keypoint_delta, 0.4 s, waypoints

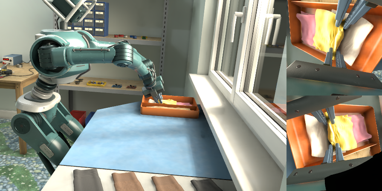R 117 464 1497, 43 84 34, 90 -44 -6, 10. L 124 465 1581, 43 89 -11, -90 44 5, 11. Base. Camera 1242, 2 28 96, 100 -6 0

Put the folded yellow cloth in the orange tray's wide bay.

R503491500460512504493508501 L504492500459512502489508500 B500500500
